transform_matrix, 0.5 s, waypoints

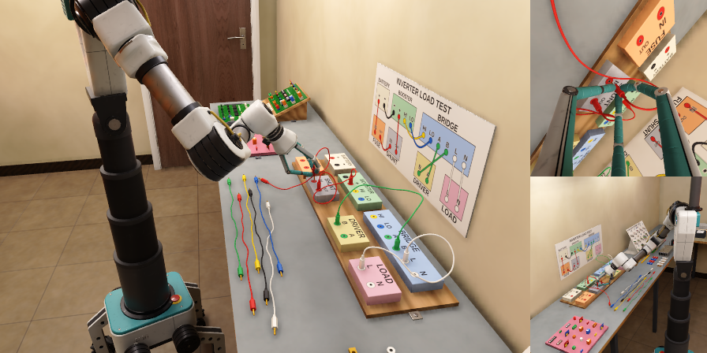R 581 -199 80, 65 -8 -76, 75 -10 65, 10, tips 0 -13 198, 9 5 198, -9 5 198. Base. Camera -107 -1194 703, 40 79 -47, 89 -46 -2
matrix: 0.128 0.750 0.649 0.581 0.992 -0.103 -0.076 -0.199 0.009 0.653 -0.757 0.080; gripper: 0.010; thumb: 0.000 -0.013 0.198; index: 0.009 0.005 0.198; middle: -0.009 0.005 0.198
base: 0.000 0.000 0.000

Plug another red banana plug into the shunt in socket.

matrix: 0.130 0.806 0.577 0.583 0.991 -0.111 -0.067 -0.201 0.010 0.581 -0.814 0.071; gripper: 0.000; index: -0.006 0.003 0.193; middle: 0.006 0.003 0.193
